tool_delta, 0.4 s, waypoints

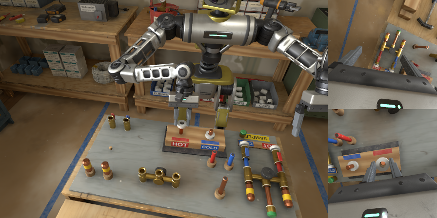R 75 617 596, -2 94 -34, -100 0 6, 36. L 449 474 421, 0 93 -36, -100 0 2, 110. Base. Camera 739, 0 67 74, 100 0 0

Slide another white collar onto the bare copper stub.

R497501511500500500464 L500500500 B500500500
